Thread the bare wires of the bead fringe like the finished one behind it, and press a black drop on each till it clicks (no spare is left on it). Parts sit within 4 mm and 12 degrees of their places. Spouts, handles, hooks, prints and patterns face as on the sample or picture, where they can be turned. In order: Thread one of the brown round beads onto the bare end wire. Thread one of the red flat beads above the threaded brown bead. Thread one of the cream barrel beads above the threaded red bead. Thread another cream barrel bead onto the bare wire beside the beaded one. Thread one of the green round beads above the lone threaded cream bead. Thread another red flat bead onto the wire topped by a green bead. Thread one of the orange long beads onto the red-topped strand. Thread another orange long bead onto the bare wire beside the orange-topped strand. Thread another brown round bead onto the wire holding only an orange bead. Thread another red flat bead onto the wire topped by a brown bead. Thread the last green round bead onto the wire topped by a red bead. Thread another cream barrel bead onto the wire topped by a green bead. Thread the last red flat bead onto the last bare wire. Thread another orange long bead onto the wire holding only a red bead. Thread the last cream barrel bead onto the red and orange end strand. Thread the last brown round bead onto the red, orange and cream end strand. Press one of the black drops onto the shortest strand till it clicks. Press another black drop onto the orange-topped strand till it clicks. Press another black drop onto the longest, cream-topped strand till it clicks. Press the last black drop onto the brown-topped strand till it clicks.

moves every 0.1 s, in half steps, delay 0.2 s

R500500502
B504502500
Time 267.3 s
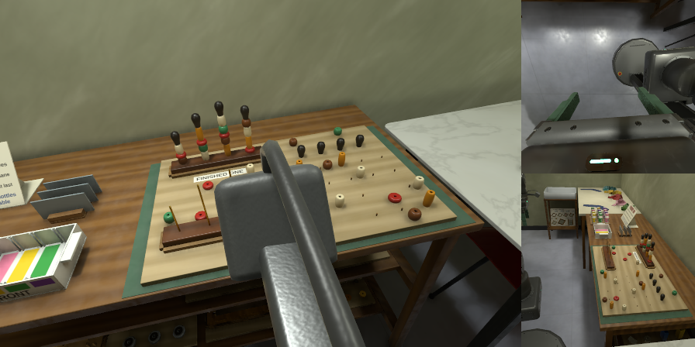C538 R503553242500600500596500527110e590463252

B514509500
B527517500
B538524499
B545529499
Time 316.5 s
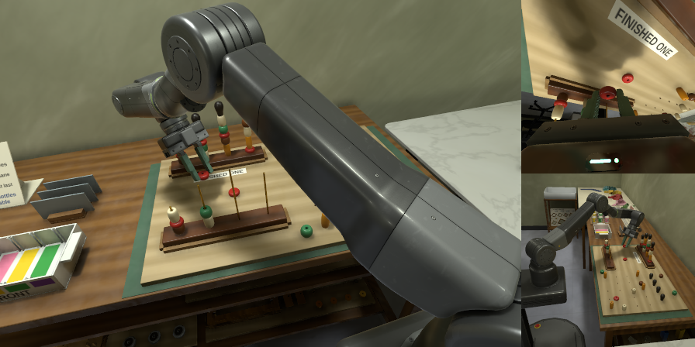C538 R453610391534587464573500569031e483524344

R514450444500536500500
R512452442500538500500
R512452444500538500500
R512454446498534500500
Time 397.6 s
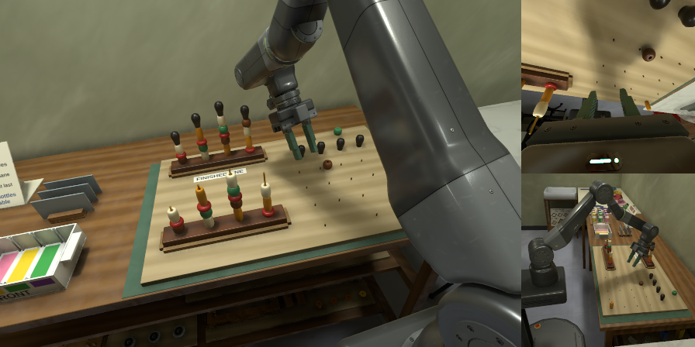C538 R522607402529586459581501559042e520501353

R556548547500476500500
R538546530500484500500
R517536513502492500500
R504522501
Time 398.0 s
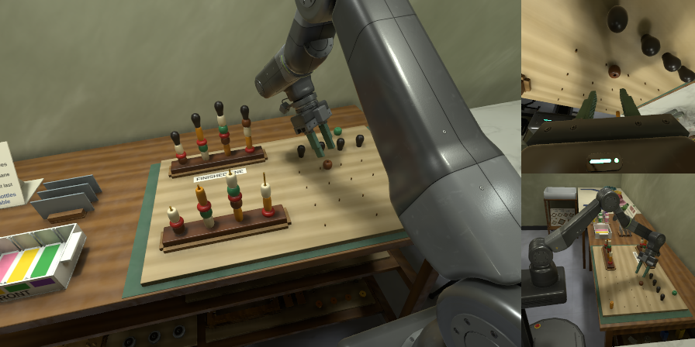C538 R537615415537587466567501575042e525510361

hold
hold
hold
R500506498
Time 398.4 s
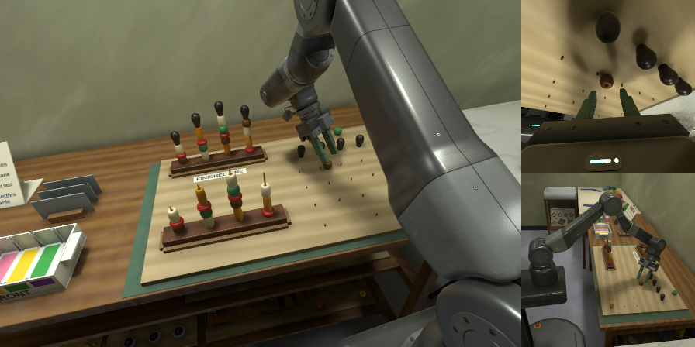C538 R539621417538587468564501577042e525513363

R498518498
R497526497
R500528498
R500524498
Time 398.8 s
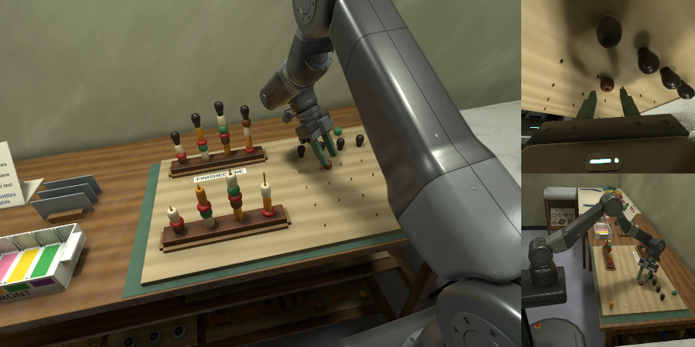C538 R538624416538587468564500577042e524514364

R500516498
R502506498500500500481
hold
hold
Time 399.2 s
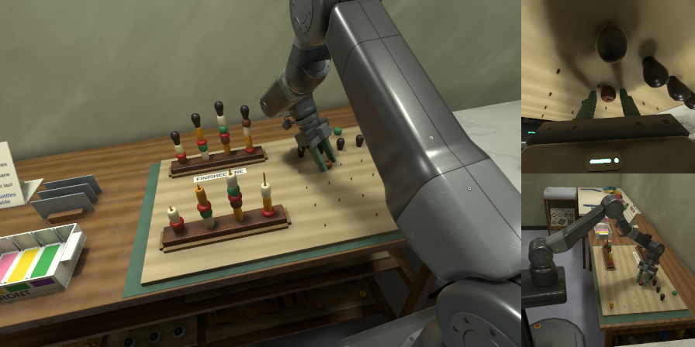C538 R538628416538587468564500577042e524517366

hold
hold
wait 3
R500482498
R495464495500502500500
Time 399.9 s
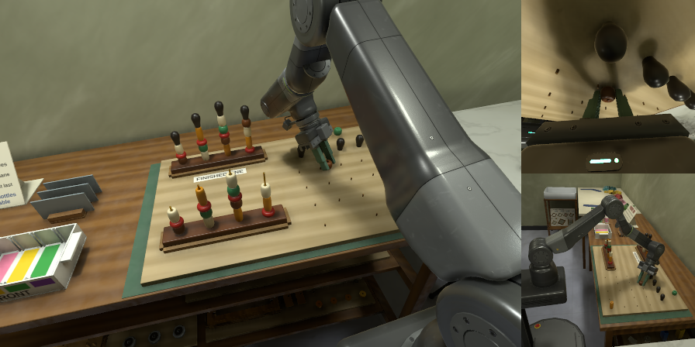C538 R538628416538587468564500577027e524517366

R479446478500510500500
R462436459500518500500
R446432444500524500500
R436440434500528500500
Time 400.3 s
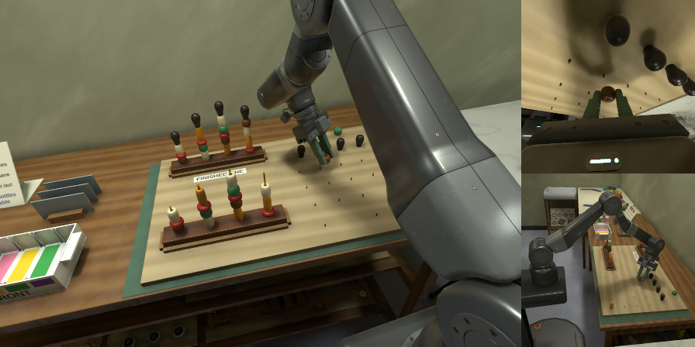C538 R535620413537587466568500574027e524513363

R431446429500532500500
R428450428498532500500
R426450428498532500500
R426452428498532500500
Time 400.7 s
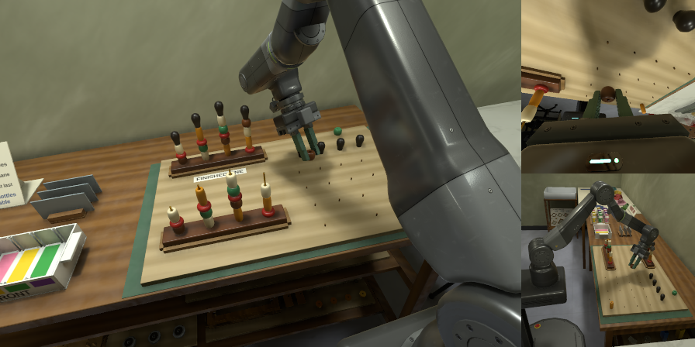C538 R521607400529587460582500558027e521501352

R428450426498534500500
R428452428500534500500
R434454433500530502500
R439460440498526502500
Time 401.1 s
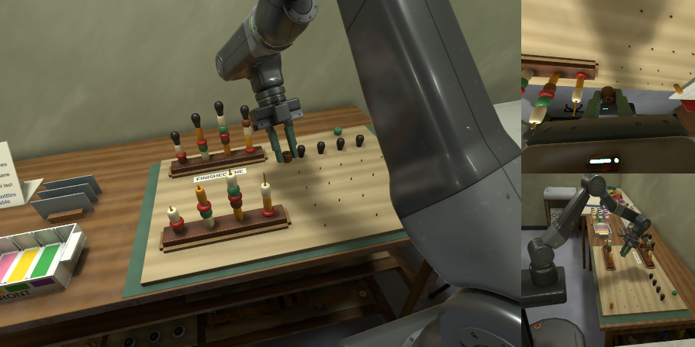C538 R505597384518587453593500536027e518492341

R455470455498520500500
R473482471500514500500
R489490486
hold
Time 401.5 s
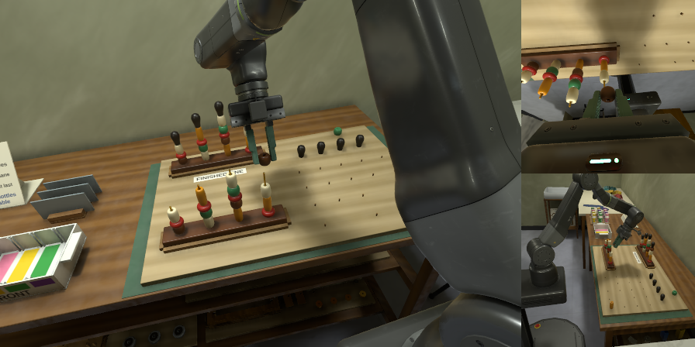C538 R493589373510587451598500520027e517486332

hold
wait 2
R505500487
R506502474
R506502474
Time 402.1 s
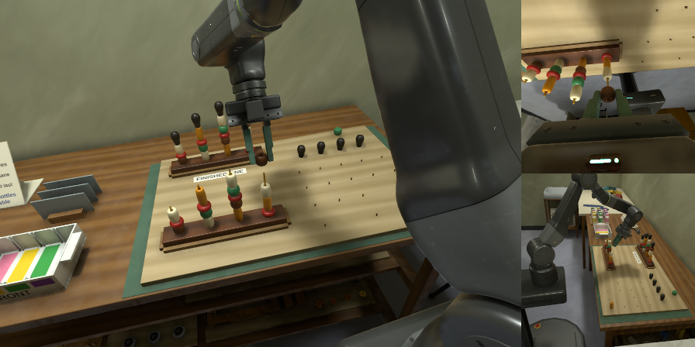C538 R492589372509587451598500518027e517485330

R504504483
R502510491
R501512496
R502520498
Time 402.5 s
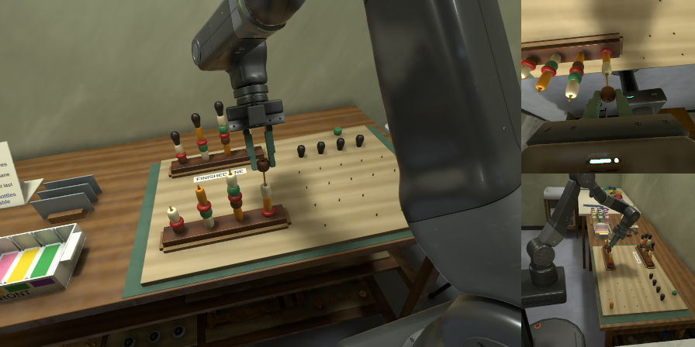C538 R493589368509587451598500518027e518483328

R503526497
R502530500
R502530500
R502522500
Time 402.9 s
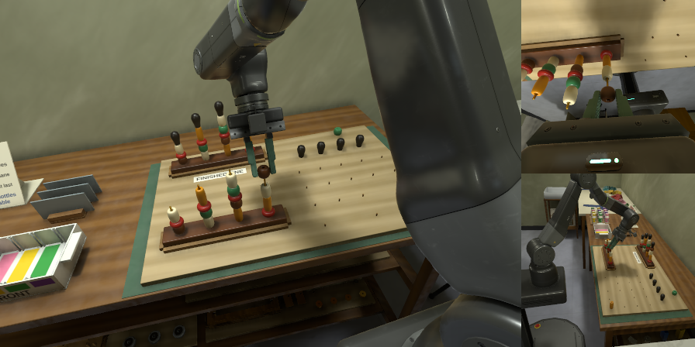C538 R493594367509587451598500518027e517485330

R502514498500500500512
hold
hold
R502498500
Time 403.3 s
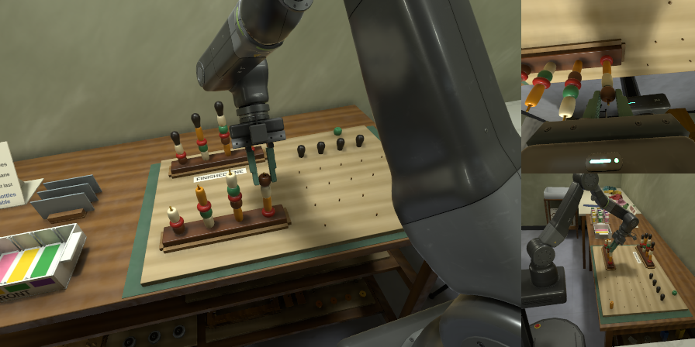C538 R493599367509587451598500518027e515487332

hold
hold
hold
hold
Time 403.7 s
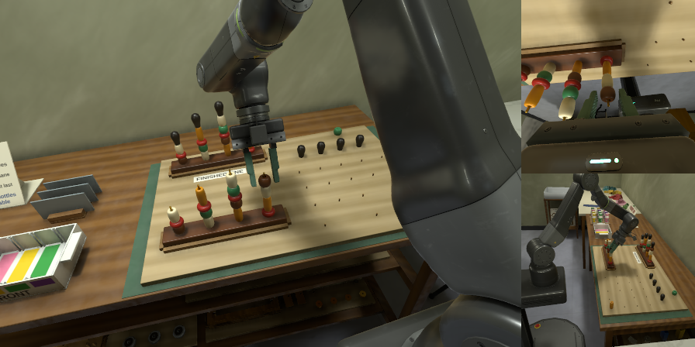C538 R493599367509587451598500518039e515487332

R500492502
R500480508
R503472524
R510470545
R523480565
R540496577
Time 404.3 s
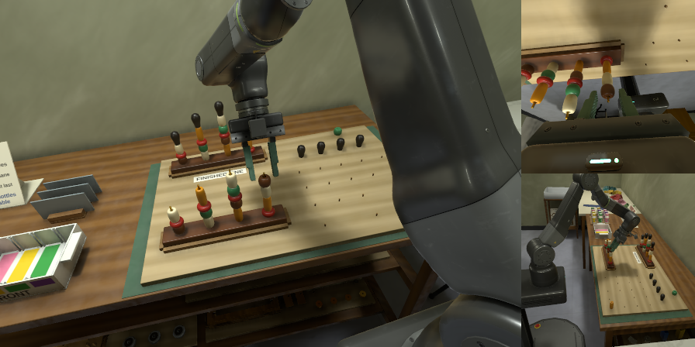C538 R493596370509587451598500518039e516486332

R551508583
R558514583
R559518581
R559520581
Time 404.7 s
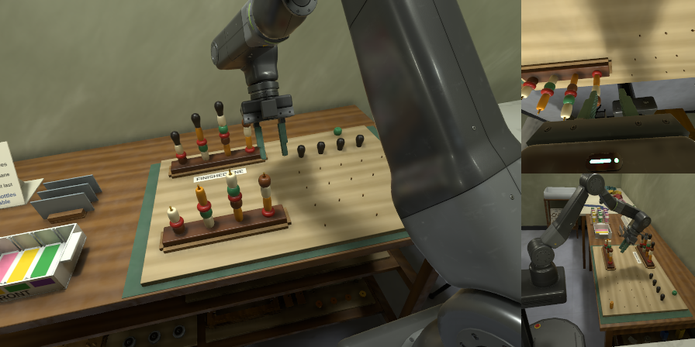C538 R501594386509586451598500518039e519492341

R559522581
R559522579
R559522579
R559524579
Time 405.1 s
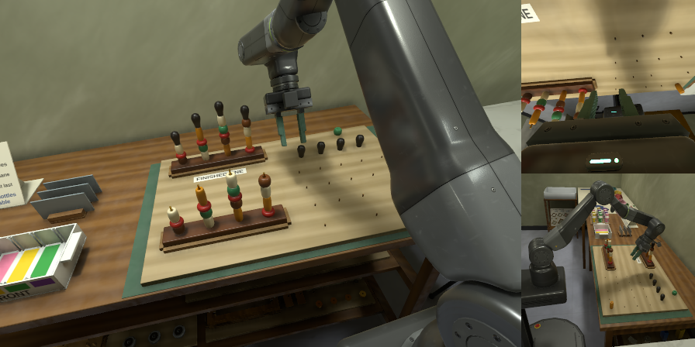C538 R513599405509586450598500518039e523502354

R559528579
R558530577
R553536570
R544544558
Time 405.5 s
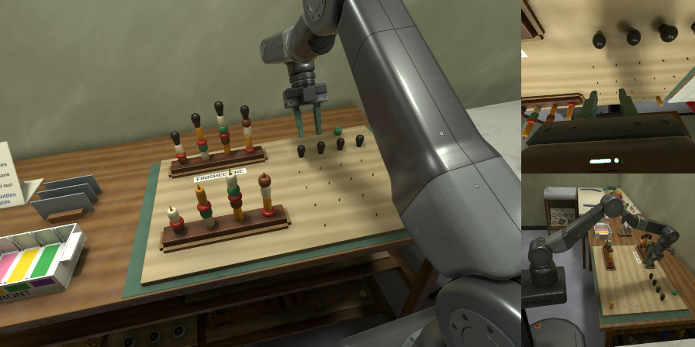C538 R526604422509586450598500518039e529516367

R531546538
R514536517
R503522503
R500508498
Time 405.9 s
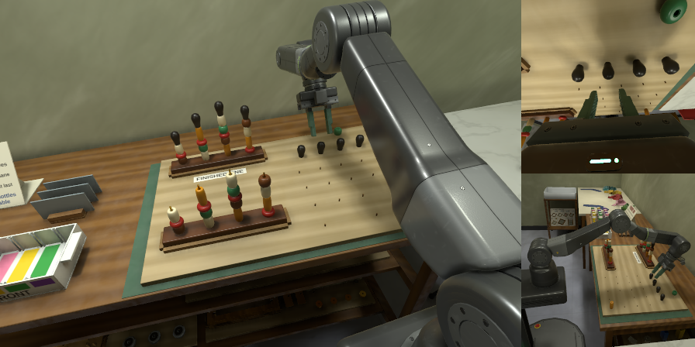C538 R536614435509586450598500518039e533533376

hold
hold
R498506498
R496522499
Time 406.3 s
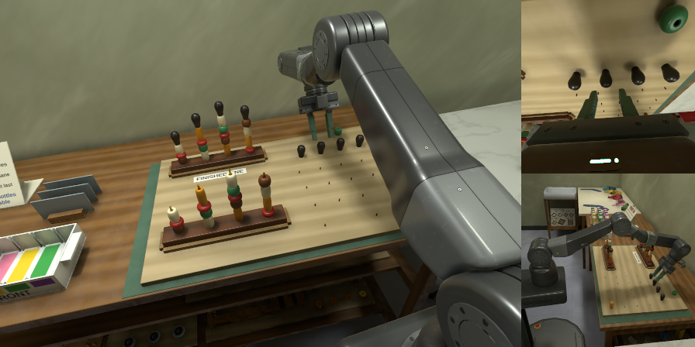C538 R537617436509586451598500518039e533535377

R496534499
R499536496
R501530496
R500518498
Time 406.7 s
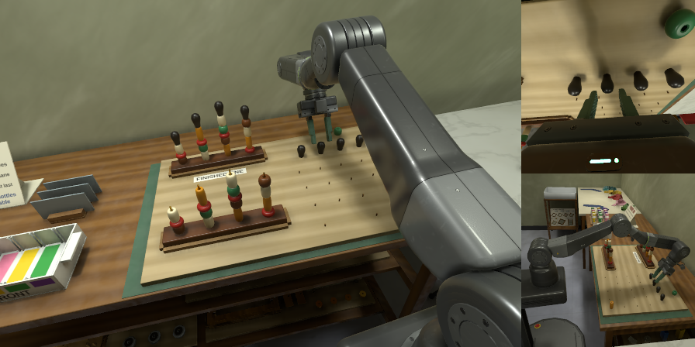C538 R536621436509587451598500518039e533538378

R500508500500500500476
hold
hold
hold
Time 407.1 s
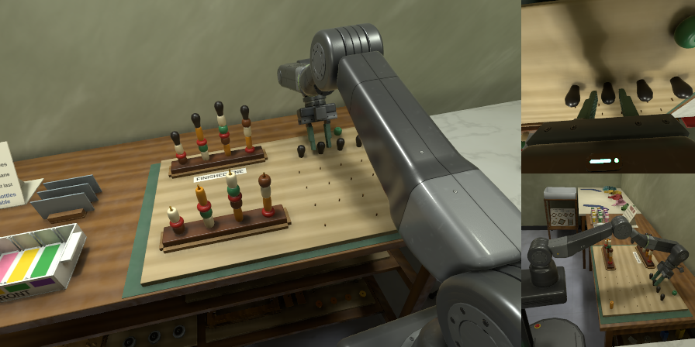C538 R536626436509586451598500518039e533541379

hold
hold
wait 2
R499484496
R496468493
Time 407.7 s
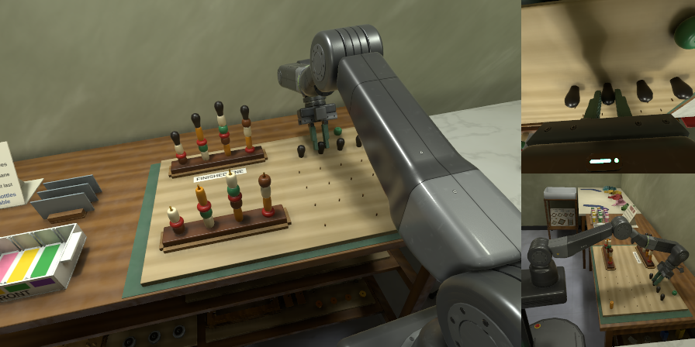C538 R536626436509586451598500518024e533541379

R483456477
R465452461
R445456445
R430464436
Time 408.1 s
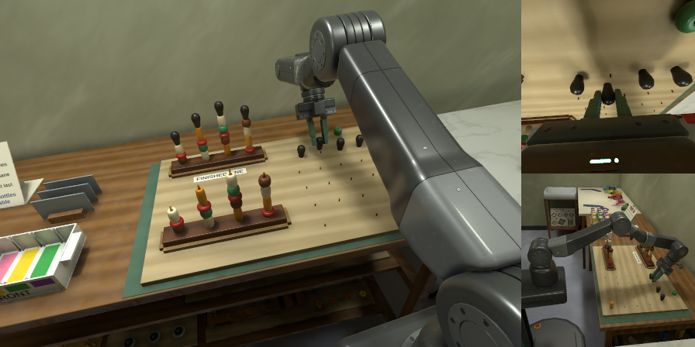C538 R533619433509587451598500518024e532535377

R423472433
R422478434
R420480436
R418480436
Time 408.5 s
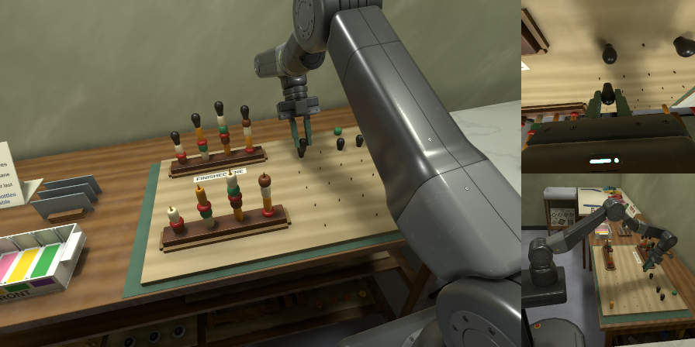C538 R518612420509587451598500518024e525520368

R418482436
R418482438
R418482438
R418482438
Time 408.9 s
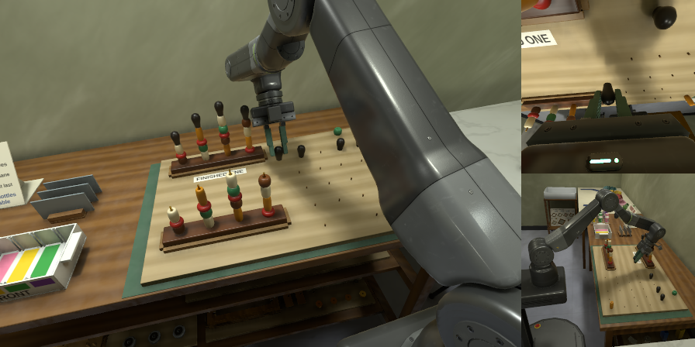C538 R500609406509587451598500518024e516511359

R418482438
R420482438
R420482438
R420482438
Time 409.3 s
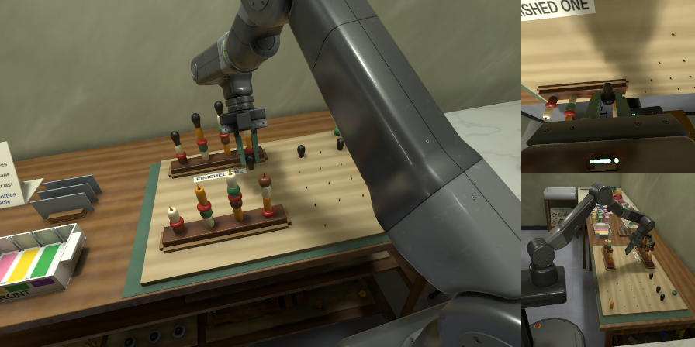C538 R482605393509586451598500518024e508506350

R418484438
R418482438
R420482438
R423482439
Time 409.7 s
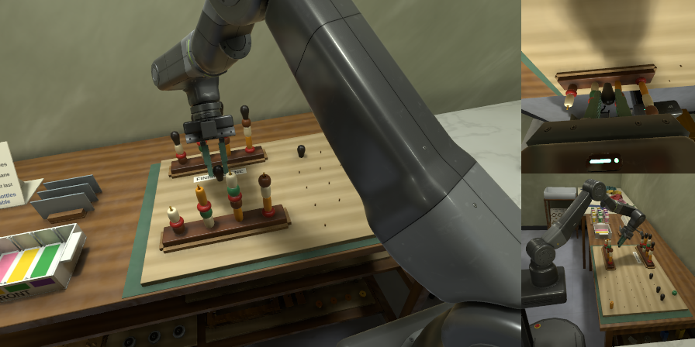C538 R463602380509586451598500518024e500503341

R426484443
R435486449
R453490463
R472492478
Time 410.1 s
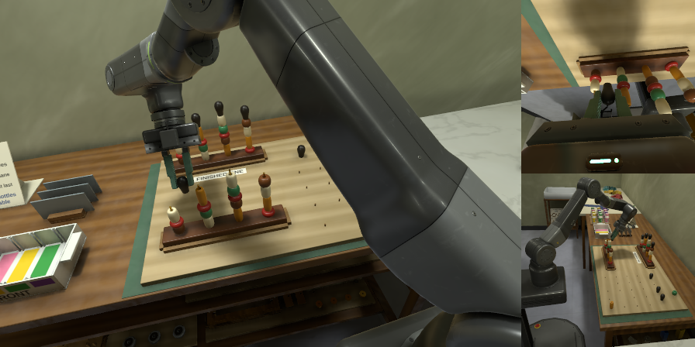C538 R446598367510587451598499518024e492502333

R490494490
hold
hold
hold
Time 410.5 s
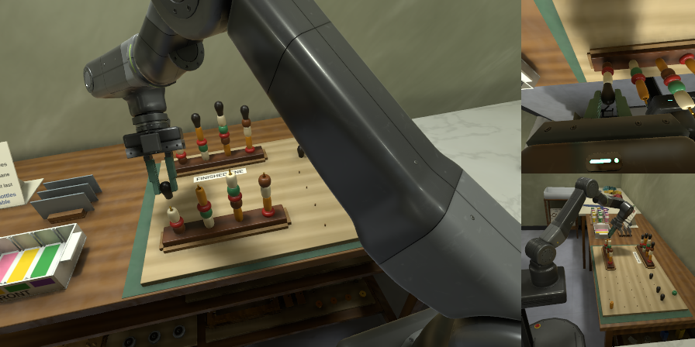C538 R440597363509586451598500518024e489503330

hold
R505500485
R508502472
R508502472
R506504482
R504508491
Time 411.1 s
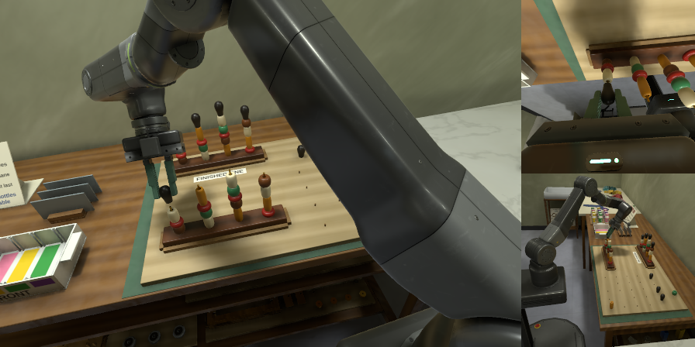C538 R441598360509586451598500518024e490501328

R503510497
R502512498
R502512500
R503514497
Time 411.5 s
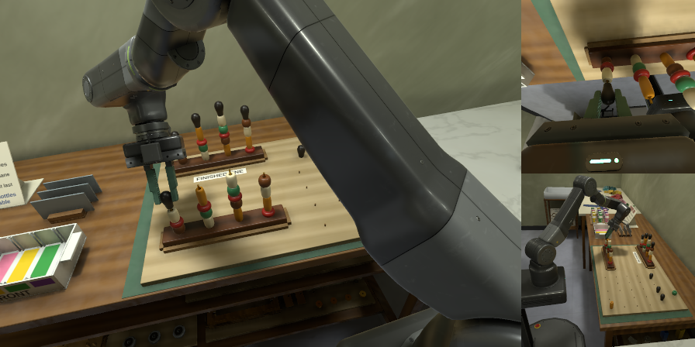C538 R441600358509586451598500518024e490501327

R503514497
R503516497
R503520497
hold
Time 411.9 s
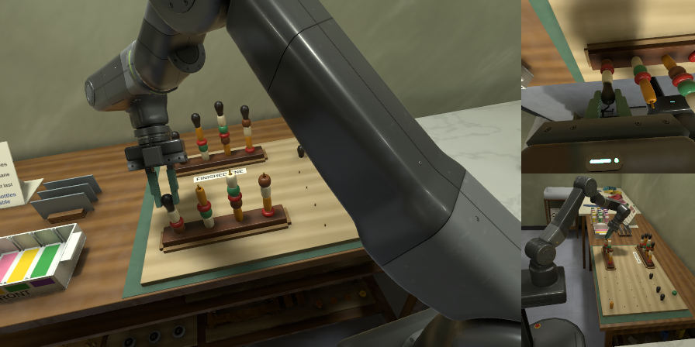C538 R441601358509586450598500518024e489501328

hold
hold
R502508498
R502500500502500500513
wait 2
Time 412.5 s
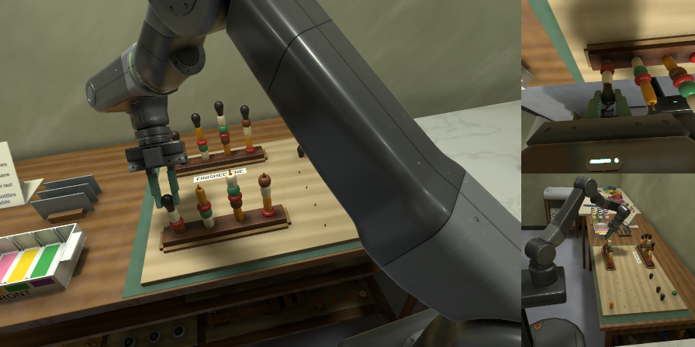C538 R441602358509586450598500518024e489502328

hold
hold
R503496497
hold
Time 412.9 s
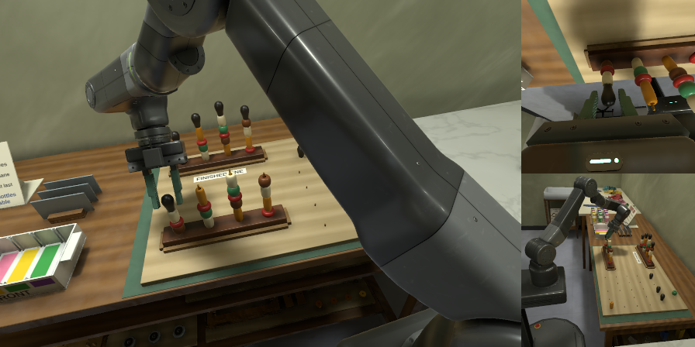C538 R441602358509587451598500518037e489502328

hold
hold
R501490504500500502503
R499478513
R504468526500502500500
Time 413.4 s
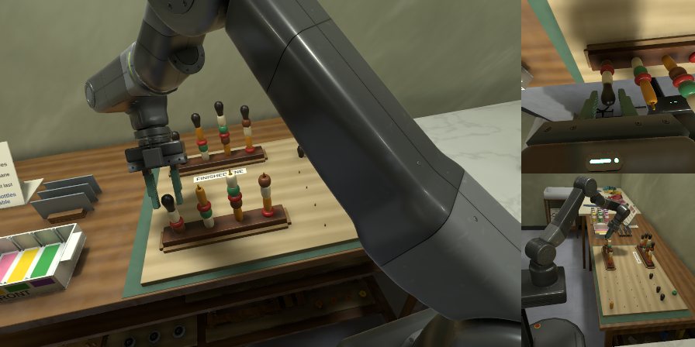C538 R441602358509587451598500518037e489502327

R512464542
R530468559500502500500
R555484570
R574498574
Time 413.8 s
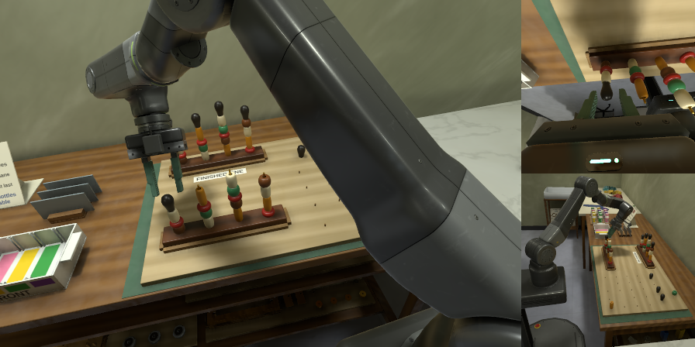C538 R442596364508587451599500517040e491501330

R582506572
R583510569
R583514569
R583514567
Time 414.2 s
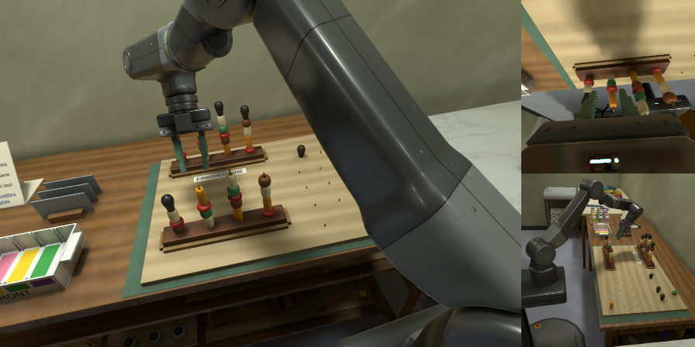C538 R456595380508587451599500517040e497503338

R585514567
R585514567
R585516567
R585516567
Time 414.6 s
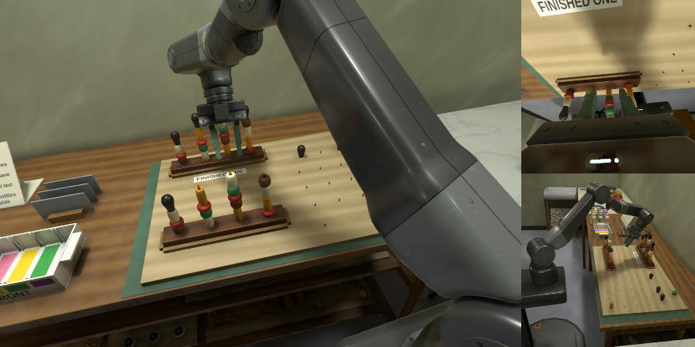C538 R474598395508587451599501516040e505506348

R585516567
R584516565
R583518567
R583520567500498500500
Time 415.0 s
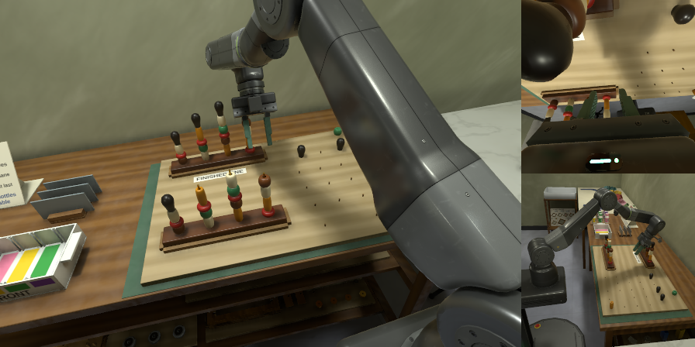C538 R493602410508587451599501516040e513512358

R581524568
R573530561
R565540551
R545542535
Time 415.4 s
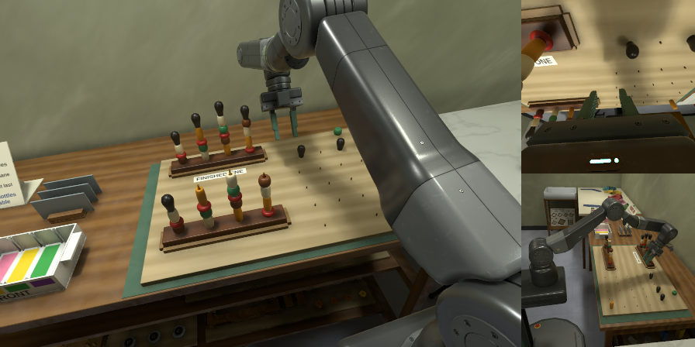C538 R511607425508586450599501517040e521523368

R522536518
R507522503
R502508498
hold
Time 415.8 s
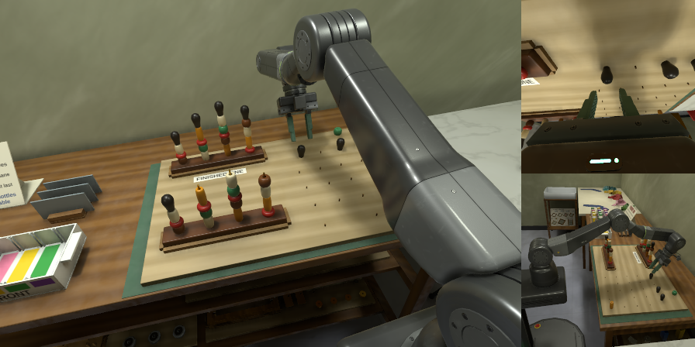C538 R521615433508586450598501517040e525534375

hold
R500508498
R497524497
R497536497
